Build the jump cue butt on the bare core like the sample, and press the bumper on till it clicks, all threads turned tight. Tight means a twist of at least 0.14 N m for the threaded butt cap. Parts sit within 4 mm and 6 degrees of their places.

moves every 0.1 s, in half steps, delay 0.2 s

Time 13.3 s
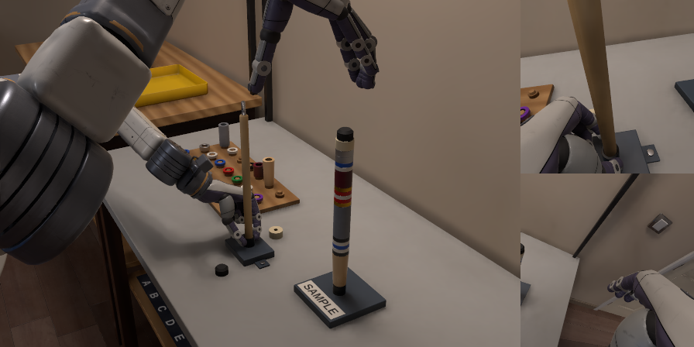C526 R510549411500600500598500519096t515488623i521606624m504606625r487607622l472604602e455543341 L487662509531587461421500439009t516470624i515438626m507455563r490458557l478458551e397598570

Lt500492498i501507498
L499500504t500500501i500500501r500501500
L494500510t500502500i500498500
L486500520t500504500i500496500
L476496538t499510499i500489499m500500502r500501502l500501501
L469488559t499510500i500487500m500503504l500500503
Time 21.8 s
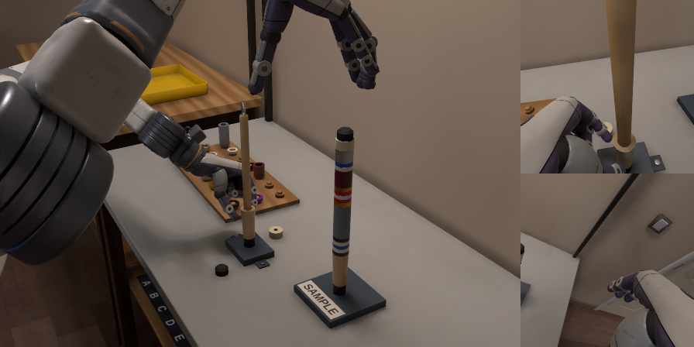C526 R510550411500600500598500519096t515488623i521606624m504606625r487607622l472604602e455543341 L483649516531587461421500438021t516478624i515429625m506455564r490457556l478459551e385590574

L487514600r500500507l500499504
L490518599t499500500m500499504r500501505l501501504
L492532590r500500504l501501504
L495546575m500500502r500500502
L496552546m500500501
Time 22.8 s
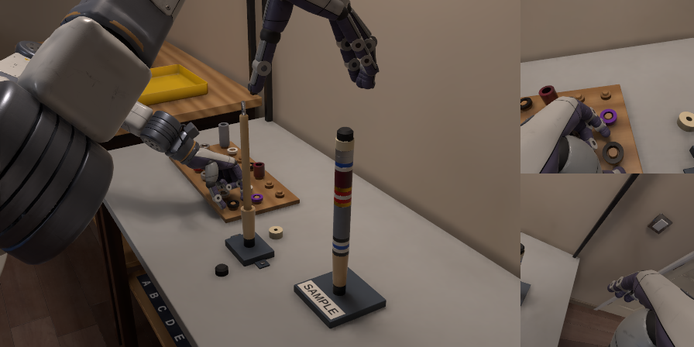C526 R510550411500600500598500519096t515488623i521606624m504606625r487607622l472604602e455543341 L477663548531587461421500439026t515481624i515425625m506457574r490460566l479461559e370590575

hold
L502502500t500488500i500511500
hold
L502502500t500488500i500511500
Lt500492500i500509500
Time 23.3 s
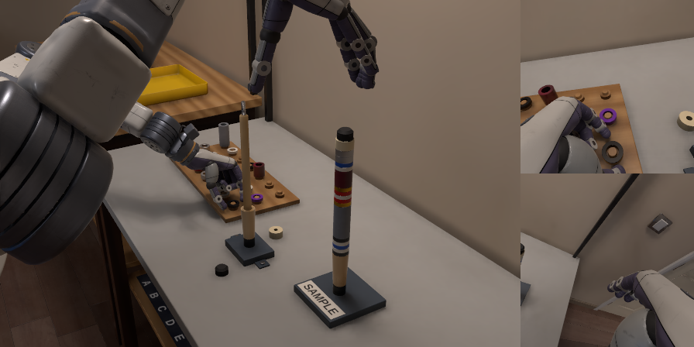C526 R510549411500600500598500519096t515488623i521606624m504606625r487607622l472604602e455543341 L478663548531587461421500439014t515474624i515432625m506457574r490460566l479461559e370590575

Lt501497499i501505499r500500499
L500496500t501491497i502510497m500500497r500500497l500499498
L501474498t502487495i503514495l501500497
L503442493i502513496m500500497r500500497l501500497
L503416479t501484496i501515496m500500497r500500497l501500497
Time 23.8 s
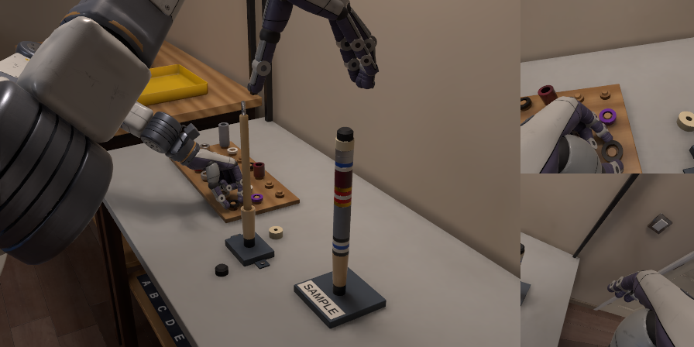C526 R510550412500600500598500519096t515488623i521606624m504606625r487607622l472604602e455543341 L478661548531587461421500438012t515472624i516435625m506457572r490460564l479461558e369590575

L508400465i501514496m500500497r500500497
L511398458m500500497r500500497l500500498
Re500500500 L513396458t502485496m500500497r500500497l500500498e511480502
L511396458
L511394458m500500497r500499497l500499498
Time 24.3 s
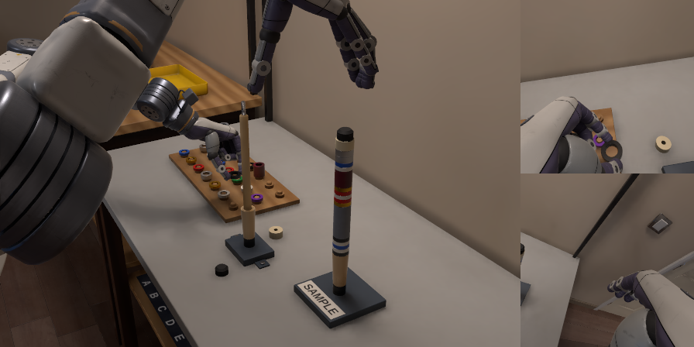C526 R510550411500600500598500519096t515488623i521606624m504606625r487607622l472604602e455543341 L480636540531587461421500438011t514471624i515435626m506456568r490460560l479461554e368586575

L510398456
L510396456m500500497
L511398458
L511396458m500499498r499499499l500499499
L511396458e549460490
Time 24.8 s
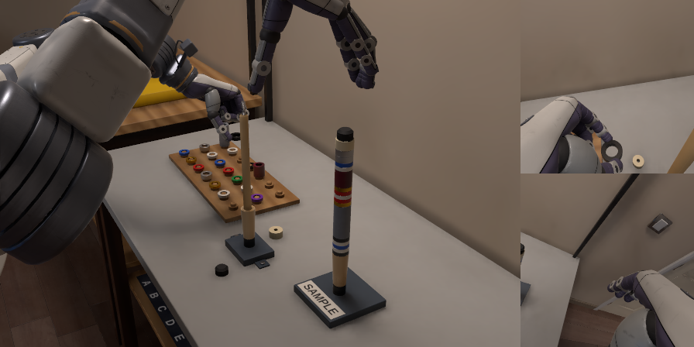C526 R510549411500600500598500519096t515488623i521606624m504606625r487607622l472604602e456543341 L482609529531587461421500438011t515471624i515435626m506456564r490459557l479460552e377581575

L512400456e551454488
L514412445r500498499l500499500e559452482
L516436437e561458479
L515474441
L512506454
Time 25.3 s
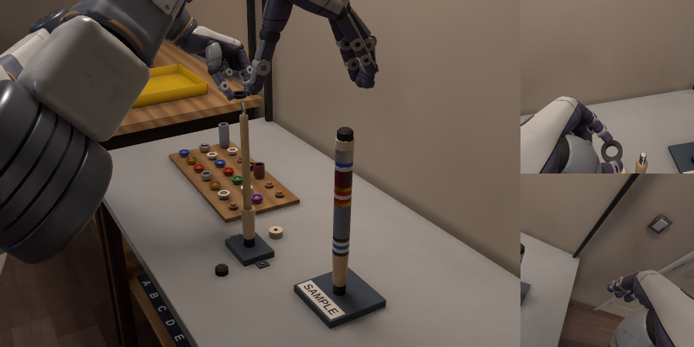C526 R509549411500600500598500519096t515488623i521606624m504606625r487607622l472604602e455543341 L486585515531587461421500438011t515471624i515435626m506455563r490457556l478458551e391570571

L507516476
hold
hold
hold
hold
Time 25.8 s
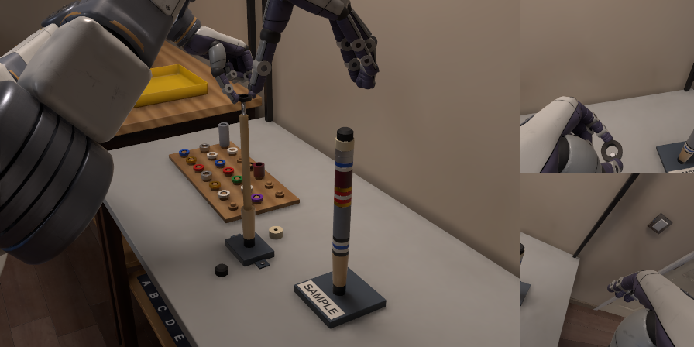C526 R510549411500600500598500519096t515488623i521606624m504606625r487607622l472604602e456543341 L487586509531587461421500438011t515471624i515435626m506455563r490457556l478458551e396568569

L500520500
L500538500
L498546500
L498548500
L500560500
L500576500e495520503
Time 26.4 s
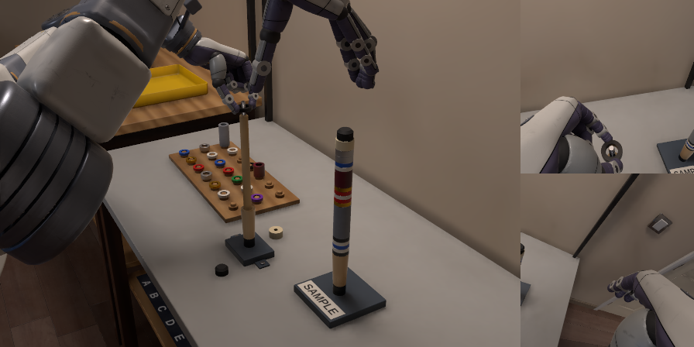C526 R510549411500600500598500519096t515488623i521606624m504606625r487607622l472604602e455543341 L487594509531587461421500439011t515471624i515435626m506455563r490457556l478458551e394572570

L500590500
L500600502
L500606502
L500608500
L500604500e502528501
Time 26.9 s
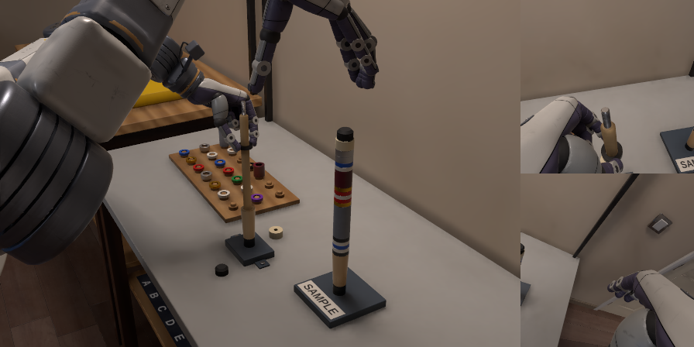C526 R510549411500600500598500519096t515488623i521606624m504606625r487607622l472604602e456543341 L487616509531587461421500439012t515472624i515435626m506455563r490457556l478458551e393580572

L500602500
L500584500
L500564500
L500534500
hold
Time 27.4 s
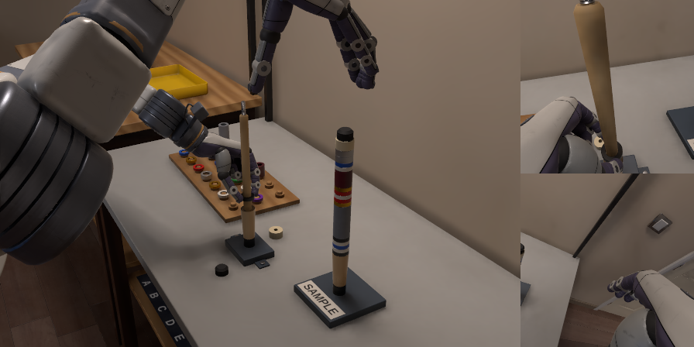C526 R510549411500600500598500519096t515488623i521606624m504606625r487607622l472604602e455543341 L487641509531587461421500439012t515471624i515435626m506455563r490457556l478458551e395587571

hold
hold
hold
L499502502t500490498i501510498
L497504505t500498500i500502500
L491502514t500502500i500498500
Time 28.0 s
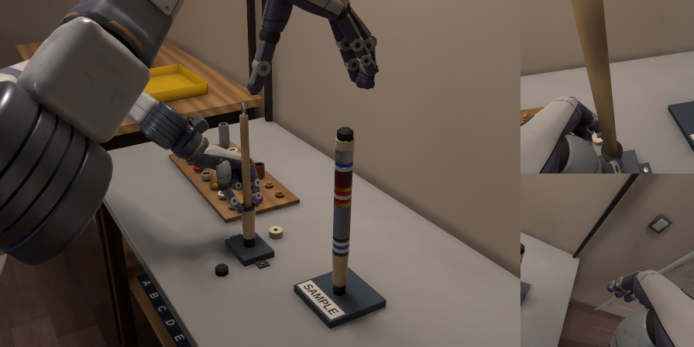C526 R509549411500600500598500519096t515488623i521606624m504606625r487607622l472604602e455543341 L487643509531587461421500439012t515472624i515435626m506455563r490457556l478458551e395588571

L482502527t500503500i500496500
L470500546500496500500t499506500i500494500m500500501r500501501l500500501
L462498564500494500500t499509500i500491500m500501506r500502504l501502503
L462504583500490500500t500507500i500494500m500502507r500501503l501503504
L469514594500490500500m500501507r500502506l500501504
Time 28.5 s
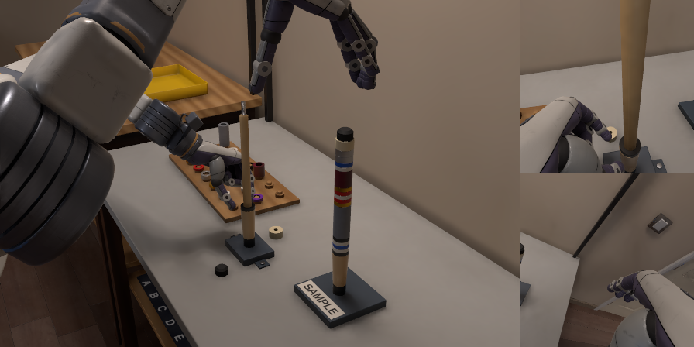C526 R510550411500600500598500519096t515488623i521606624m504606625r487607622l472604602e455543341 L481643518532587461423500437021t515478625i515428626m506456564r490458557l478459552e384588574

L475524602500490500500m500500506r500500504l500500503
L479526604500490500500r500500504l500500503
L481526603500490500500r500500502
L479528602500490500500m500500501r500500502
L480538591500490500500m500500501r500500502l501500502
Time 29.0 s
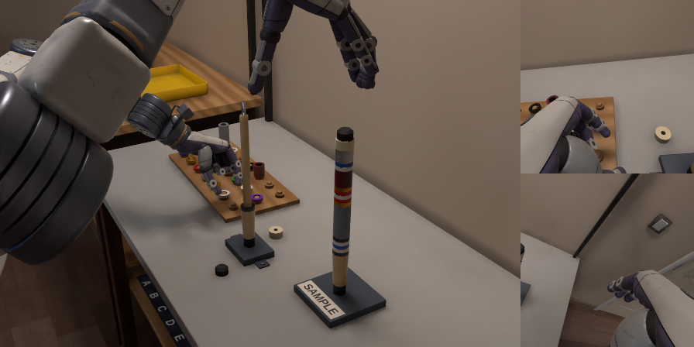C526 R510549411500600500598500519096t515488623i521606624m504606625r487607622l472604602e455543341 L475649544535587464429500430026t515482625i515425626m506457573r490459564l478460558e365588575

L485550575500490502500r500500502
L491556547
L497552521r500501501
L499534504
hold
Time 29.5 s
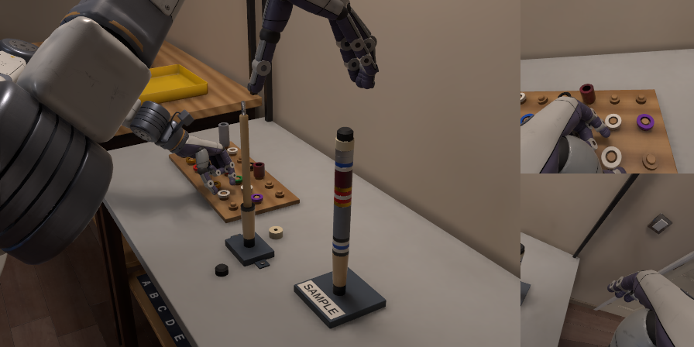C526 R510549411500600500598500519096t515488623i521606624m504606625r487607622l472604602e455543341 L471661560537587466433500426026t515482625i515425626m507457574r490459566l479461559e362588574

hold
hold
L500500500
Lt500493500i500508500
L500502500t500487500i501514500
L500502500i501514500
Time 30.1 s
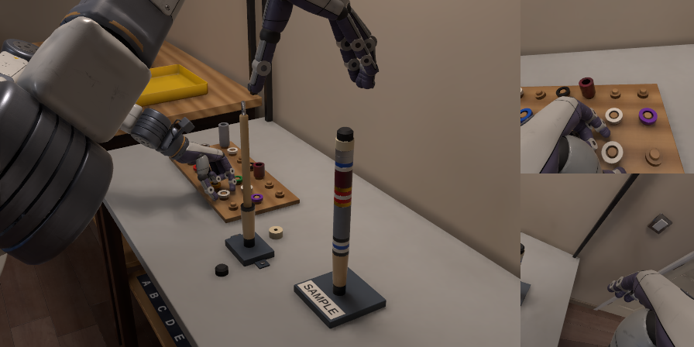C526 R510549411500600500598500519096t515488623i521606624m504606625r487607622l472604602e455543341 L471663560537587467433500426025t515481625i515426626m507457574r490460566l479460559e362589574

Lt500488500i501508500
L500502500t500498499i500505498
Lt500492497i501511496m500500498r500500498l500500499
L500498500t501488495i502516494m500500497r500500497l500500497
L501474498t501485495i502515495
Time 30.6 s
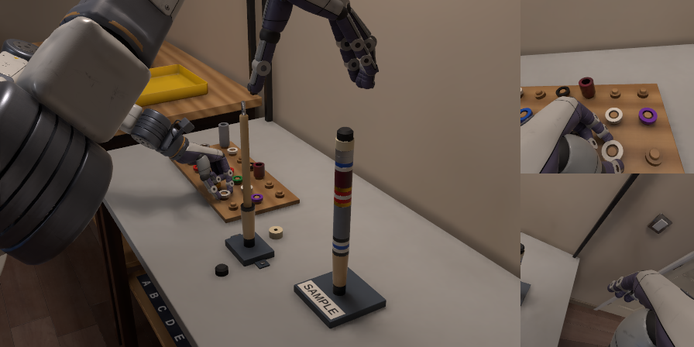C526 R510549411500600500598500519096t515488623i521606624m504606625r487607622l472604602e455543341 L471663560537587467433500426012t515473625i515436626m507457574r490460566l479460559e363589574

L504446493t501484496m500500497r500500497
L509422475500504498500m500500497r500500497l501499498
L513412458500506500500t501485496m500500497l501499498
L515408449500506500500m500500497r500500497l501499498
L516408447500506500500m500500497r500500497l500500498
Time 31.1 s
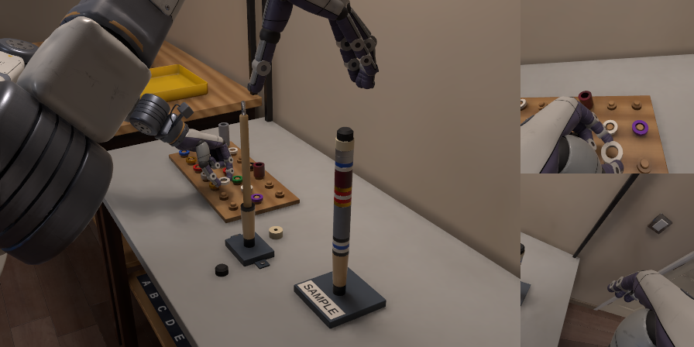C526 R509549411500600500598500519096t515488623i521606624m504606625r487607622l472604602e455543341 L473648556536587466432500427012t515473624i515437625m507456569r490460561l479460555e360587574

L518406446500506500500
L519410448500508500500m500500497r500499497l500500498
Re500500500 L517410449500508500500e531484503
L517408449498506500500
L518404444500506500500m500499498r499499499l500499499
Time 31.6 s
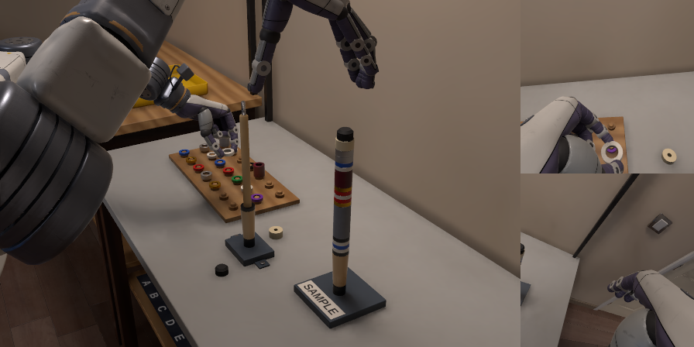C526 R510549411500600500598500519096t515488623i521606624m504606625r487607622l472604602e455543341 L477625542534587464427500431012t515473624i515437625m507456565r490459557l479459552e365585575

L518408444500506500500
L517410449500506500500
L519406448500508500500r500498499
L518406446500508500500
L518412444498506500500
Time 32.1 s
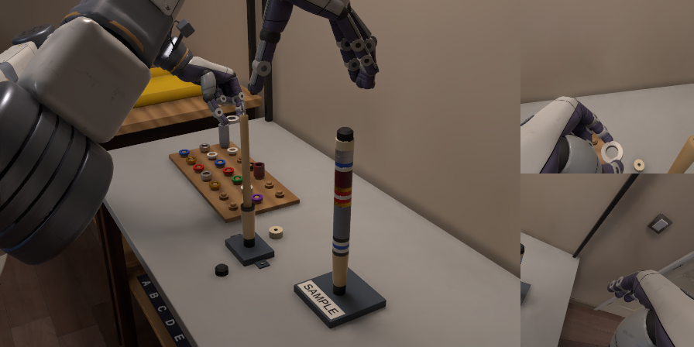C526 R510549411500600500598500519096t515488623i521606624m504606625r487607622l472604602e456543341 L482600528532587462424500435012t515473624i515437625m507455563r490458556l478458552e378579574

L520426438498504500500
L521448433500504500500e561458479
L519484440
L512510456
L507516478
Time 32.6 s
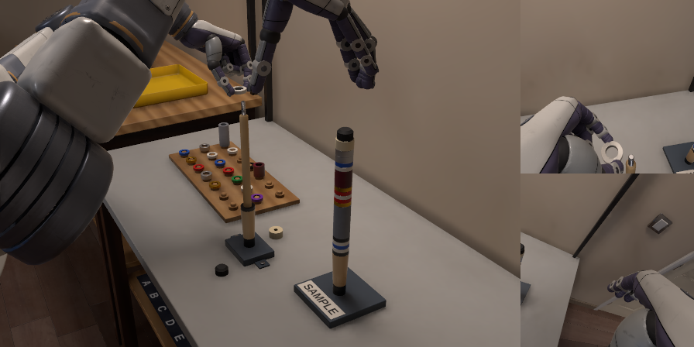C526 R510550411500600500598500519096t515488623i521606624m504606625r487607622l472604602e456543341 L486584512530587461421500439012t515473624i515437625m507455563r490457556l478458551e394569570

L503508493
hold
hold
hold
L500518502
L502536501
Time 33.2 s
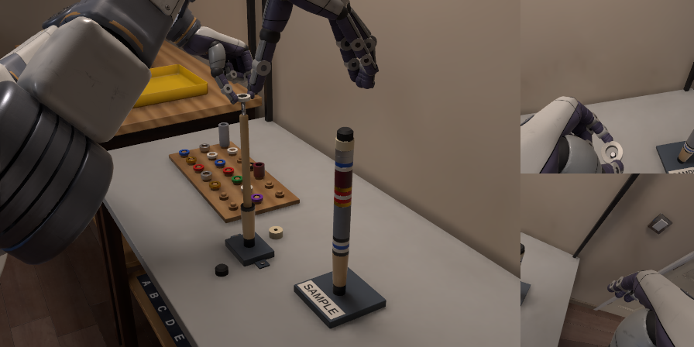C526 R510549411500600500598500519096t515488623i521606624m504606625r487607622l472604602e455543341 L487586509531587461421500439012t515473624i515437625m507455563r490457556l478458551e396569569

L502544501
L502546500
L500558500
L500572500
L500586502e491526506
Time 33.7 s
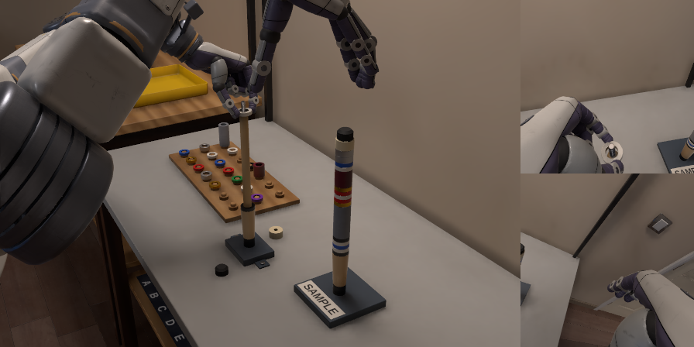C526 R510549411500600500598500519096t515488623i521606624m504606625r487607622l472604602e455543341 L488596509531587461421500439012t515473624i515437625m507455563r490457556l478458551e395574571

L500598502e491528506
L500604500e497528503
L500604500
L500602500t502484496i502513496l500500499
L500598500
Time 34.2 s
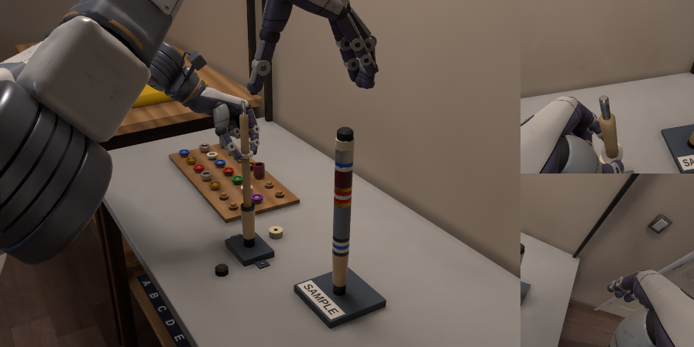C526 R509550411500600500598500519096t515488623i521606624m504606625r487607622l472604602e456543341 L488620509530587461421500439012t515474624i515437625m507455563r490457556l478458551e394581572

L500584500
L500560500
L500534500
hold
hold
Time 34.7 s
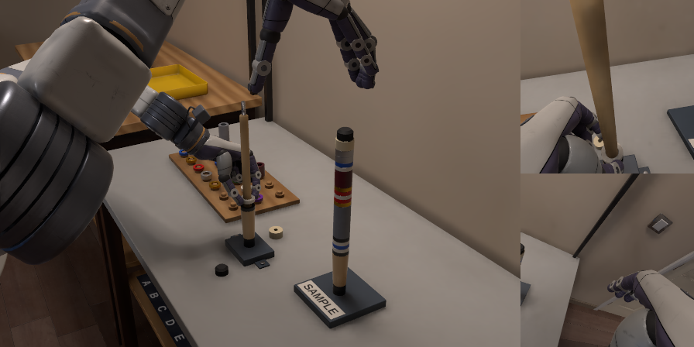C526 R510549411500600500598500519096t515488623i521606624m504606625r487607622l472604602e455543341 L488641509530587461421500439012t515473624i515437625m507455563r490457556l478458551e395589571

hold
hold
L499502502t500492498i501507498
L497502505t499500500i500500501
L489500515t500502500i500498500
L480500529t500504500i500496500
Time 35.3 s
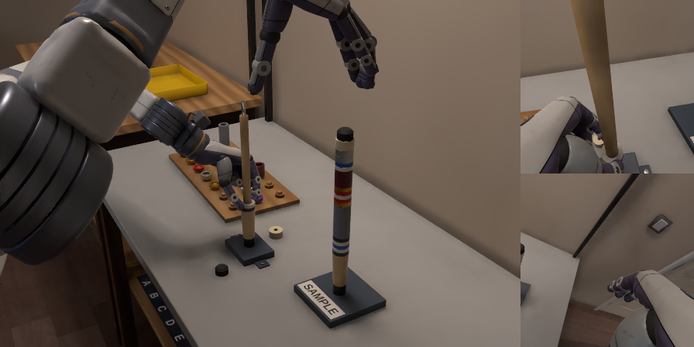C526 R510549411500600500598500519096t515488623i521606624m504606625r487607622l472604602e455543341 L487641509531587461421500439013t516473624i515436625m507455563r490457556l478458551e394589572

L469498552t500509500i500489499m500500502r500501502l500501501
L460496575t500507500i500490500m500501506r500500504l501502505
L462502593t499504500m499500507r500501505l500501504
L472510607m499500506r500503505l501502504
L481516613m500500506r500503504l501501504
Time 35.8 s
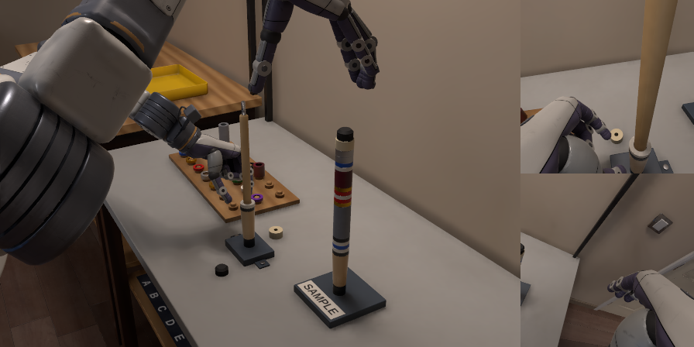C526 R510549411500600500598500519096t515488623i521606624m504606625r487607622l472604602e456543341 L480641522531587461421500439026t516482624i515426625m507456567r490457559l478460553e376588575

L484518615r500501504l501501504
L483516613l500499503
L482516615m500500501r500500502l500500502
L481516613l500500501
L481516613r500500501
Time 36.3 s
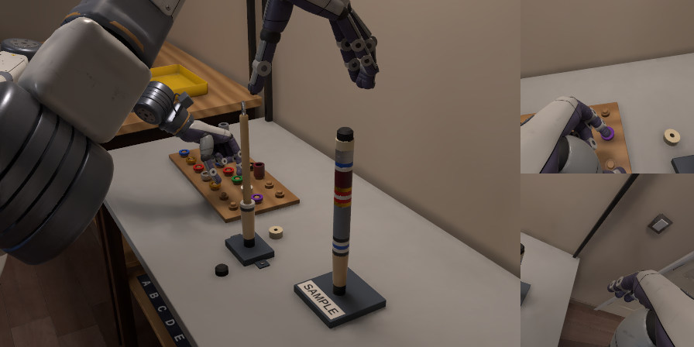C526 R510549411500600500598500519096t515488623i521606624m504606625r487607622l472604602e456543341 L475645552531587460421500439026t515482624i515425625m507456574r490460565l479461559e360587574

L483516613
L484516615
L483516613
L483518611
L484530605
